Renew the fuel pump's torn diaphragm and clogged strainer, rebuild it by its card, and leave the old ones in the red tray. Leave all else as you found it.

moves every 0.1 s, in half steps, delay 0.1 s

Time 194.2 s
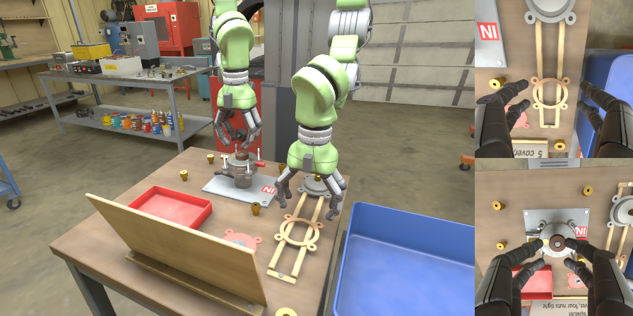C528 R499573407499600500589501455032t518476646i518524647m482524646r482476646e494538479 L536589363499600499589500455081t518549647i518452647m482452647r482548647e567543431

L546442551
L531460534
L518476522
L509490511
hold
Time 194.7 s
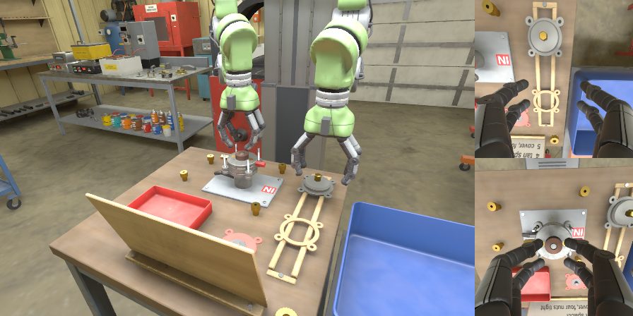C528 R500574407500600500589500455032t518476646i518524647m482524646r482476646e494539478 L545578373499600499589500455081t518549647i518452647m482452647r482548647e573541440

hold
L500498503
hold
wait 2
R499498504 L499498504
hold
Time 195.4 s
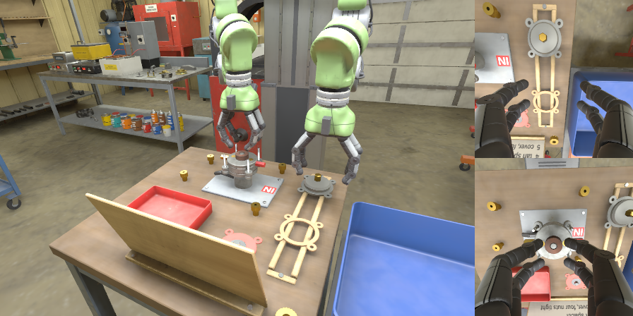C528 R500574407500600500589500455032t518476646i518524647m482524646r482476646e494539478 L545578373500600500589500455081t518549647i518452647m482452647r482548647e573540441

hold
hold
R499508501
R500518500
R500526500e499512504
R499530501e499508507
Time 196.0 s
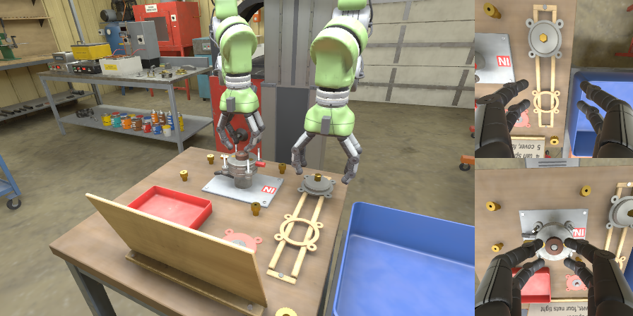C528 R500577407500600500589500455032t518476646i518524647m482524646r482476646e494541479 L545578373500600500589500455081t518549647i518452647m482452647r482548647e573540441

R500524503e499506507
R500516503e499504504
hold
hold
hold
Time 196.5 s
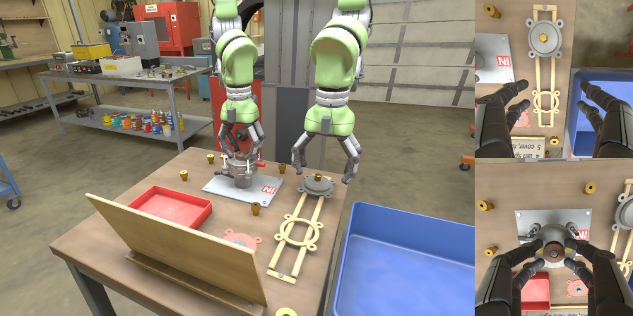C528 R500582407500600500589500455032t518476646i518524647m482524646r482476646e494542480 L545578373500600500589500455081t518549647i518452647m482452647r482548647e573540441

Rt500505500i500494500m500495500r500505500
Rt500510500i500489500m500489500r500511500
Rt500511500i500488500m500488500r500512500
Rt500501500i500497499m500497499r500503499
Rt500503498i500494497m500494497r500505497
Rt500506496i500490495m500489495r500509495
